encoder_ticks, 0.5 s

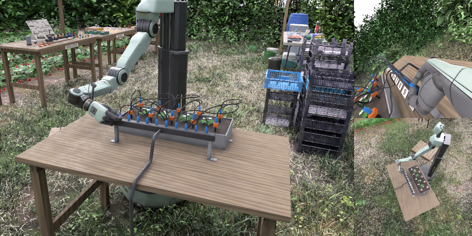R joints -29 46 44 67 -98 -16, 482 484 903, -88 20 -44, 25 97 -6, 0, tips 24 43 128, 25 67 131, 8 54 76, -14 51 68. Torso joints 565. Base. Camera 1045 1854 1507, -51 -77 -38, -84 54 3
1723,2576,2549,2811,938,1868,0,24,43,128,25,67,131,8,54,76,-14,51,68,565,0,0,2048

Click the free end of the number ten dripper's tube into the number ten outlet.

1724,2576,2546,2807,939,1871,0,26,66,114,30,43,114,9,54,76,-14,51,67,564,0,0,2048
